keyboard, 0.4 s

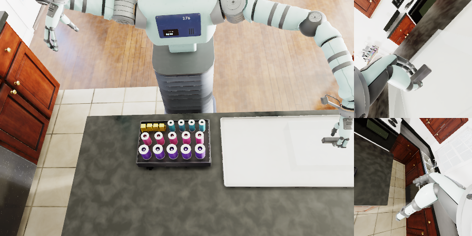R -427 580 633, 0 100 0, -58 0 -82, 81, tips 13 -10 103, 18 89 104, 3 90 105. L 507 936 387, 0 100 1, 2 -1 100, 25, tips 13 -21 104, 18 -59 105, 3 -58 105. Base. Camera 1046, -8 88 47, 100 10 0

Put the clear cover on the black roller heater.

L> f4 x11 thumb 0 -4 0 index 0 6 0 middle 0 2 -1
